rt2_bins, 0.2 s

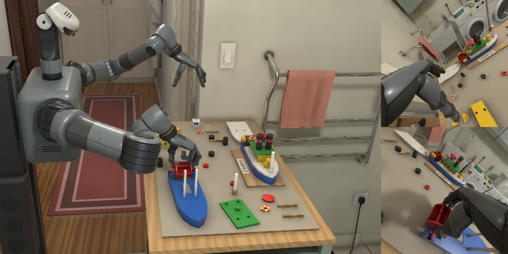R 476 -57 957, -1 1 -100, 100 4 -1, 53, tips 16 12 124, 27 81 124, 6 81 124, -13 42 57. L 548 261 1147, 0 0 -100, -100 0 0, 96, tips 17 13 122, 29 -106 123, 6 -107 125, -18 -107 121. Base. Camera 242 -1332 1711, 18 89 -42, 98 -18 4

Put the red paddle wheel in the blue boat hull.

0 127 128 125 128 126 128 154 128 128 128 128 128 128 128 128 128 128 128 128 128 128 128 128 128 128 0 128 128 128 128 128 128 128 128 128 128 128 128 128 128 128
